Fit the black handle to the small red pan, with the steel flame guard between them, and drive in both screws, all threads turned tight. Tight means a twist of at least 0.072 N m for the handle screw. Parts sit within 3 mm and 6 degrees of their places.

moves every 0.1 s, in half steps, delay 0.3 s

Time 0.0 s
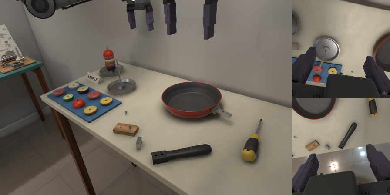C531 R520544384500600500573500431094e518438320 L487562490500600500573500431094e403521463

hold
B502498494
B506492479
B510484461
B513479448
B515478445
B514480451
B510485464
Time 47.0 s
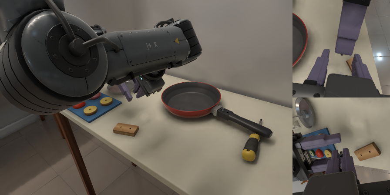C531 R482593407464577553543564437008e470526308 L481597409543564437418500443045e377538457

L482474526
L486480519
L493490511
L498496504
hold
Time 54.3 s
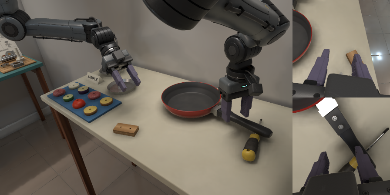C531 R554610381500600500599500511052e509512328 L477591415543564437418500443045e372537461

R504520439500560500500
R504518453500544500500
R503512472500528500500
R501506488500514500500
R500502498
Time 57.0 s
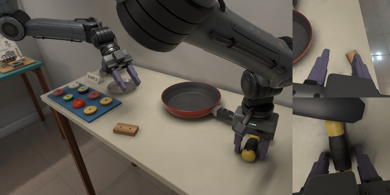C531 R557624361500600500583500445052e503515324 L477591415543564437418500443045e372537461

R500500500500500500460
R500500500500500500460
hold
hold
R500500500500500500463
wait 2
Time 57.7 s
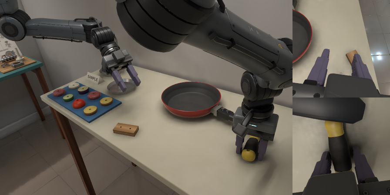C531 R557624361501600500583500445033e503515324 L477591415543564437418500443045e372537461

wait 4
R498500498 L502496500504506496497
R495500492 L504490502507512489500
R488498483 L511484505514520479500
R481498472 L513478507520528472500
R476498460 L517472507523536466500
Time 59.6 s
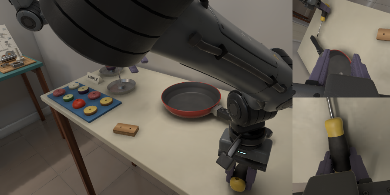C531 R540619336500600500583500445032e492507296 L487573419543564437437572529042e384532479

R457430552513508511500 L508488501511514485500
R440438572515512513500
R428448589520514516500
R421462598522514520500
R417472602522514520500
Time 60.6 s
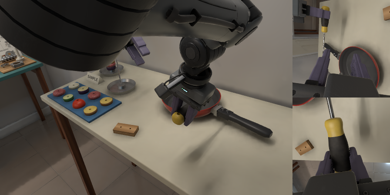C531 R507592375479593530566537434032e486508293 L489569420543564437458576549042e388530484

R432460587518512518500
R437464576516510517500
R446470563511508515500
R464478543509504511500
R480486526507502507500
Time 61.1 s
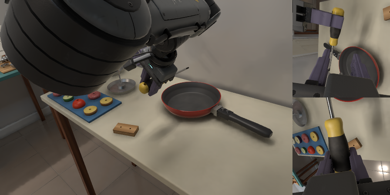C531 R488581400467581548549558435032e483516299 L489569420543564437458576549042e388530484

R491494513 L500500500
R496498504
hold
hold
L505508493
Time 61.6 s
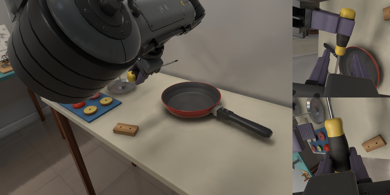C531 R482578407463577553543564437032e481519302 L489569420543564437458576549042e388530484

L511516485
L516524474
L521530470
L521530470
L518524474
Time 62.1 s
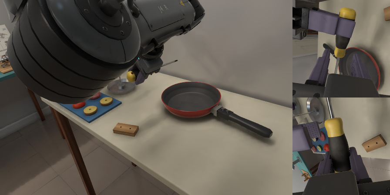C531 R482578407463577553544564437032e481519302 L491572417543564437458576549042e390531481

L512518483
L507512489
L504506496
hold
hold
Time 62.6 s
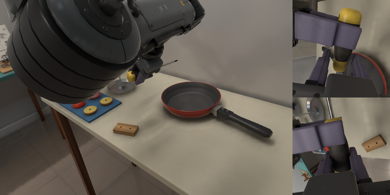C531 R482578407464577553544564437032e481519302 L495579410543564437458576549042e394532477

L500498500500500500460
L500500500500500500460
L500500500500500500460
L500500500500500500460
hold
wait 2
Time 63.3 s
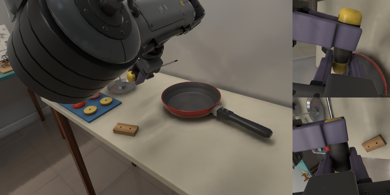C531 R482578407463577553543564437032e481519302 L496579410543564437458576549024e394532476

hold
hold
hold
R502498500500502500513
hold
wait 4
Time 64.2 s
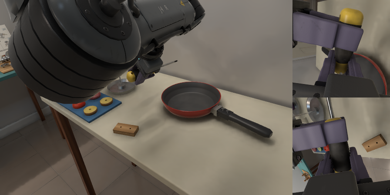C531 R482578407463577553543564437046e481519302 L495579410543564437458576549024e394532477

L500500502496496504500
L496504502493490511500
L492508503486480519500
L488512505477468530500e480510474
L484516505471460539500e475512466
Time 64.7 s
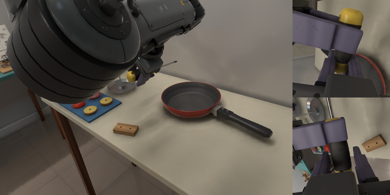C531 R482578407464577553543564437045e481519302 L495579411543564437453576546024e394533476

L480518502472456543500
L478516500470454545500
L476512496470456543500
L475510494470456543500
L475508490470456543500
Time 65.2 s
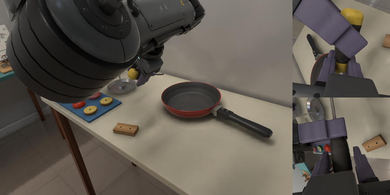C531 R482578407464577553543564437045e481518302 L491583412543564437419558503024e387536468

L475506486470456543500
L474502484470458543500
L479500486475464536500e478504458
L487498491482474524500
R500500500500500500460 L491500493489486513500
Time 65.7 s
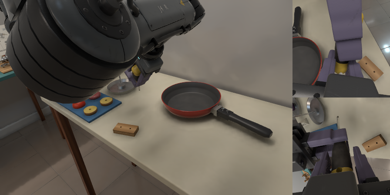C531 R482578407464577553543564437045e481518302 L483585409543564436412515455024e379538458

R500500500500500500460 L498500498497494506500
R500500500500500500460
R500500500500500500460
R500500500500500500490
R500500500500500500490
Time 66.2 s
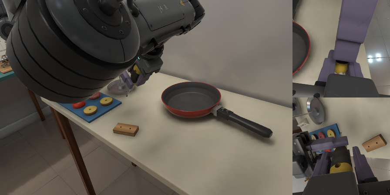C531 R482578407464577553543564437033e481518302 L481585407544564437418500443024e376538453

R500500500500500500490
hold
hold
hold
hold
L500500500500500500518
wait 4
R500500500
L498496502
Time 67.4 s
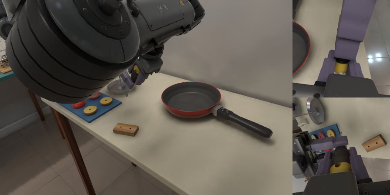C531 R482578407464577553543564436033e481518302 L482585407544564437418500443039e376538453

L495492507
L489486515
L484478524
R502498500502496498500 L482474528
R508498499503490494500 L487478529500498502500
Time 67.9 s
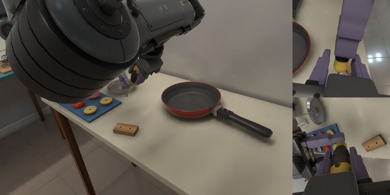C531 R482578406464577553543564436033e481519302 L480583409544564437418500443042e375538454

R518494498505478484500 L507492530503490508460
R530490499508464473500e545482508 L533514531507478513460
R542486498511452465500e561470508 L561534535512466519460
R548484496512444461500 L584550538514454525500
R550486495514438459500e557466513 L595558546514446525472
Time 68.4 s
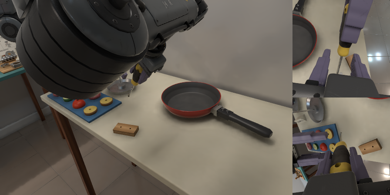C531 R486577406465579550560560448033e486517303 L481581417545568443423497436042e375537457

R550490497514436459500e558464515 L595560548514442521500
R552492497512434459500e552468519 L593556546516442517500
R552494497510432461500e552466521 L584554542515446513500
R552496497509432463500e548466522 L566554536511454507500
R550498497509432463500e544464522 L547556526508468503500
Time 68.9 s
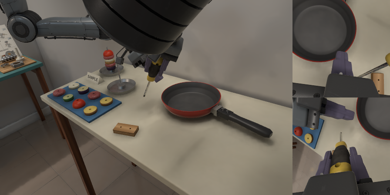C531 R499573405471587541595532502033e502508307 L506596429550583476464494407000e391537451

R548500498507430465500e538470523 L526560516506480501500
R550500497507430467500e538468525 L513562507
R550500497505428469500e535470527 L504558502502498500500
R552500495503428470500e535466527 L500550502
R550500497501428472500e533468531 L498538500
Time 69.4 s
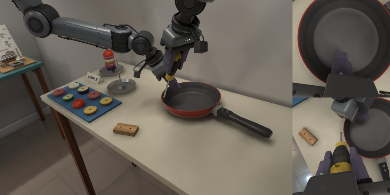C531 R513573404478593530577498563033e514498313 L517612434550586494489500401000e405535451

R550502497502426476500e529470529 L498528500
R550502497500424478500e527470530 L498518500
R552504495500424476500e523476530 L496512500
R550504495498424478500e523472532 L496510500
R550502495496424480500e523470534
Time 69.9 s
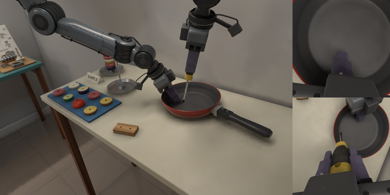C531 R527574403485597518515484598033e523490322 L517622435550586495489500401000e410533450

R552500497494424482500e519476536 L494512501
R550502495493424487500
R548500498493426489500e515476535
R544498498493432489500e517468533
R536498499495446490500e512474523
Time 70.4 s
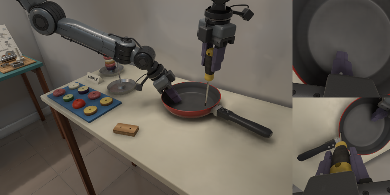C531 R542575402494600506444491583033e528483331 L517622435551586495489500401000e409533450

R524500498495462492500
R512500497498478496500
hold
hold
hold
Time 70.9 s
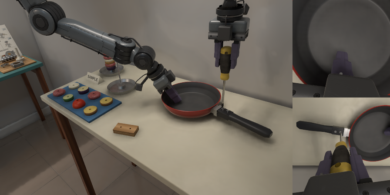C531 R550574402500600500413500550033e531478337 L517622435551586495489500401000e409533450

R498504500
R498510500
R498512500
R500510500
R500508500
R498508500
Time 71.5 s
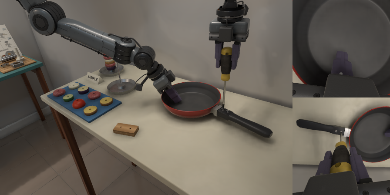C531 R550576402500600500413500550033e531479337 L517622435551586495489500401000e409533450

hold
R498508498
hold
hold
R498508498500528500500
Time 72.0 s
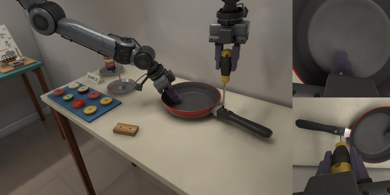C531 R550577402499600500413500550033e531479338 L517622435551586495489500401000e409533450

R498510500500558500500
R498510500500582498500
R496510498502598498500
R496510498502606498500
R498510500502608500500
R498510500500608500500e498504500
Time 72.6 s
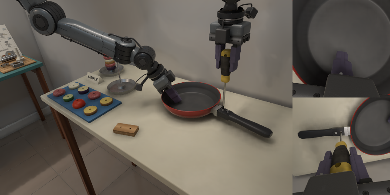C531 R550577402500600500446500584033e529482337 L517622435551586495489500401000e409533450

R498510500502608500500
R496510500502608498500e500502498
R496510500502608498500
R498510502502608500500e496510496
R500510502502608500500e500500500
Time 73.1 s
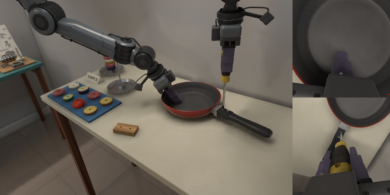C531 R550577402500600500543500590033e529484337 L517622435551586495489500401000e409533450

R498510502502608498500
R498510500500608498500e498504498
R498510500500608498500e500498498
R498510498502608498500e500502498
R498510498502608498500e500502496
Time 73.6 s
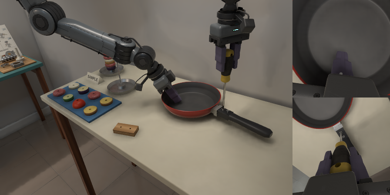C531 R550577402500600500599500511033e529484337 L517622435551586495489500401000e409533450

R498510498500606498500e498506498
R498510498500590498500e498504500
R498510498500568498500e500496500
R498510498502540500500
hold
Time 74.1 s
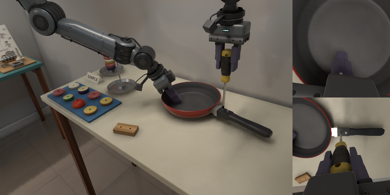C531 R550577402500600499564499423033e529484337 L517622435551586495489500401000e409533450

hold
hold
R498502498
R498494498500496498500
R498490500500472500500e510474503
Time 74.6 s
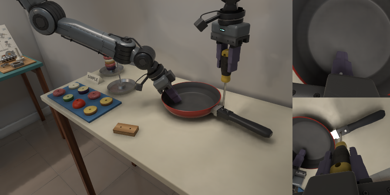C531 R551577402500600500544500410033e529483337 L517622435551586495489500401000e409533450

R500490500500444500500e512468505
R502494500500418500500e508476503
R498500498500398500500
R498500500500390500500
R498500500500390500500
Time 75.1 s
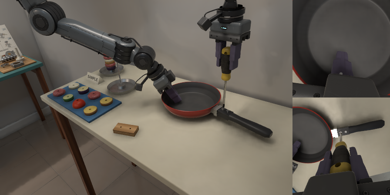C531 R550575402500600500575500434033e531478337 L517622435551586495489500401000e409533450

R498500502500390500500
R500502500500390500500e507476509
R500500498500388500500e504484504
R500498498500388500500
R496502498500388500500
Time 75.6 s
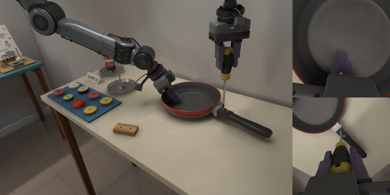C531 R550575402500600501595500532033e532473339 L517622435551586495489500401000e409533450

R498500500500388500500
R500500500500390500500e505478510
R498500500500390500500
R498500500500388500500
R500500498500388500500e505474514
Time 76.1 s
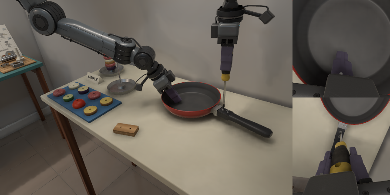C531 R550575402500600500518500598033e533469340 L517622435551586495489500401000e409533450

R502500498500390500500
R500498498500390500500
R498500498500388500500
R500500500500388500500
R500500500500390500500
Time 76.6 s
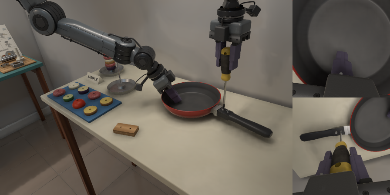C531 R550575402500600500423500564033e535463343 L517622435551586495489500401000e409533450

R500500498500394500500
R500502500500408500500e501492508
R500504500500428502500e500508502
R500506498500460502500
R500510498500488500500
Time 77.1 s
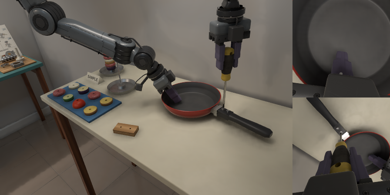C531 R550575402500600500405500469033e535459347 L517622435551586495489500401000e409533450

R498510500
R500506500
R500506500
hold
hold
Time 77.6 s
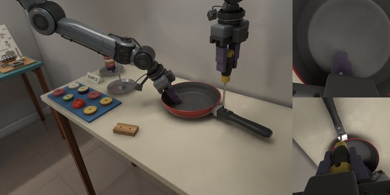C531 R550577402499600499412499453033e535460347 L517622435551586495489500401000e409533450

R498506498502526498500
R498506498502556498500
R498506500500582498500
R498506500500600500500
R500506498502606500500
R500506498502608498500
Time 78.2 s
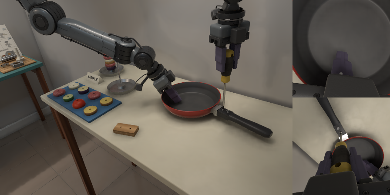C531 R550577402499600499402499479033e535463345 L517622435551586495489500401000e409533450

R498506500500610498500
R498506500500610498500e497518492
R500506500502608498500
R500506500502608498500
R500506500500608500500
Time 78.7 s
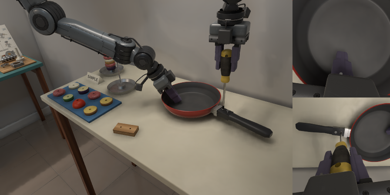C531 R550577402499600500430500571033e534469342 L517622435551586495489500401000e409533450

R500506500500608500500
R498506500502610498500
R498506498502608498500
R500506500500608500500e493516495
R500506500500610500500
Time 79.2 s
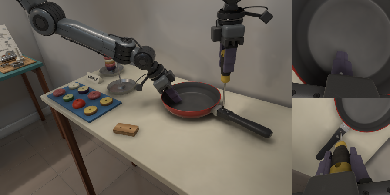C531 R550577402499600500523500597033e532475339 L517622435551586495489500401000e409534450

R500506500500608498500
R500506498502608498500
R500506498502608498500
R500506500500608500500e494518497
R502506500500610500500
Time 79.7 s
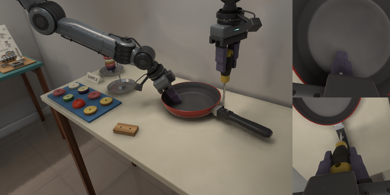C531 R550577402500600500595500532033e530479338 L517622435551586495489500401000e409533450

R500506498500606498500
R500506498502590498500
R500506498502570498500e498508496
R500500500500540498500
R500494500500510498500e504488498
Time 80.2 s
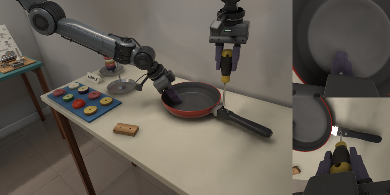C531 R550577402500600499579500438033e529484337 L517622435551586495489500401000e409533450

R500490500500476500500e508476499
R500490500500444500500e508476501
R498496500500416500500e506482501
R498500498500398500500
R500500498500392500500
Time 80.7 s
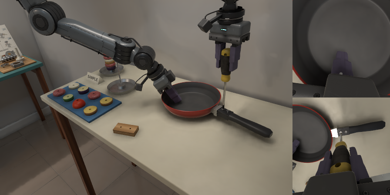C531 R551576402500600500572500431033e530480337 L517622435551586495489500401000e409533450

R498500500500390500500
R498500500500390500500e507480507
R498500500500388500500
R500500500500388500500
R500500498500390500500
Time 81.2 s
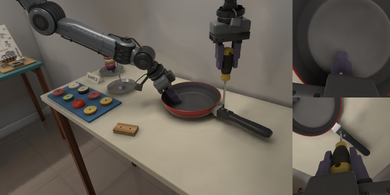C531 R550575402500600500598500522033e532476338 L517622435551586495489500401000e409533450

R500500498500390500500
R498500498500388500500
R498500500500388500500
R500498500500390500500
R498500500500390500500
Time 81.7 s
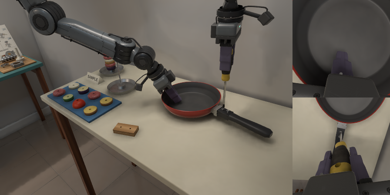C531 R550575402500600500529500596033e533472339 L517622435551586495489500401000e409533450

R498500500500388500500
R500500498500388500500e505474512
R502500498500388500500
R502500498500388500500
R498500500500390502500
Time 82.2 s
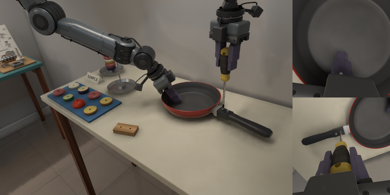C531 R550575402500600500430500572033e534466342 L517622435551586495489500401000e409533450

R498500500500390500500
R500500500500392500500e501472514
R500500498500408500500
R500502500500428500500
R500508500500460500500
